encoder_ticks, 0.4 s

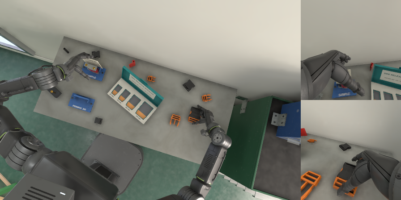R joints 36 44 -30 73 89 -60 -6, 585 -265 879, -15 54 -83, 96 27 0, 60, tips 13 -10 103, 13 88 104, 5 36 62, -9 34 56, -18 33 50. L joints 6 75 2 138 54 -68 92, 461 271 1062, 29 -51 -81, -86 -50 0, 81, tips 13 10 103, 18 -89 104, 3 -90 105, -11 -90 102, -24 -88 86. Torso joints 733. Base. Camera 370 -91 1911, 14 7 -99, 56 -83 2
2460,2551,1708,2875,3065,1370,1981,60,13,-10,103,13,88,104,5,36,62,-9,34,56,-18,33,50,2120,2906,2065,3614,2661,1279,3098,81,13,10,103,18,-89,104,3,-90,105,-11,-90,102,-24,-88,86,733,0,0,2048

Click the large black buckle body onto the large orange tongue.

2453,2539,1708,2852,3067,1379,1956,59,13,-10,103,13,89,104,5,36,62,-9,34,56,-17,33,50,2121,2906,2065,3614,2661,1279,3098,81,13,10,103,18,-89,104,3,-89,105,-11,-90,102,-24,-88,86,733,0,0,2048
